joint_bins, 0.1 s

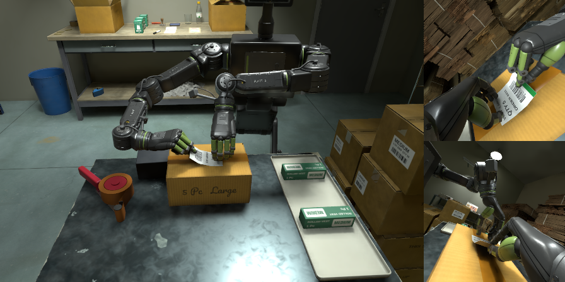R joints 64 50 -66 55 -21 86 94, 516 -251 152, -9 74 -67, 16 67 72, 0, tips 15 39 125, 17 51 126, 6 44 70, -10 40 63, -22 39 57. L joints 94 -11 -93 72 59 -83 86, 509 -169 146, -2 -1 -100, -100 0 2, 30, tips 15 -24 124, 21 -69 125, 4 -69 125, -13 -70 121, -27 -72 109. Torso joints 373. Base. Camera 1297 -122 680, -85 -7 -53, -8 100 0

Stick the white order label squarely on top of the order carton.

130 125 127 123 127 132 128 0 128 128 128 128 128 128 128 128 128 128 128 128 128 128 128 128 128 128 128 128 128 128 80 128 128 128 128 128 128 128 128 128 128 128 128 128 128 128 128 128 128 128
